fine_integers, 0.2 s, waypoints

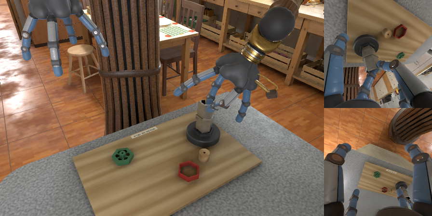R 577 -158 1240, 0 0 -100, 0 100 0, 195, tips 0 -110 179, 109 0 179, 0 109 179, -109 0 179. L 677 258 1089, -6 -48 -88, 100 -5 -4, 0, tips 0 9 178, 116 0 177, 0 -8 179, -116 0 177. Camera 1278 39 1522, -81 9 -58, 11 99 0
57727,-15827,123995,2,-31393,42,19540,0,-10957,17894,10939,2,17899,0,10937,17900,-10939,2,17899,67675,25752,108893,19981,19210,-5541,0,0,866,17802,11580,13,17729,-20,-829,17864,-11588,25,17718

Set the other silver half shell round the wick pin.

57709,-15927,123987,2,-31402,29,19540,0,-10955,17894,10935,2,17901,0,10935,17900,-10935,2,17900,67637,25745,107647,19930,19164,-5611,0,0,-281,17086,11542,12,17746,-26,927,16712,-11578,24,17725
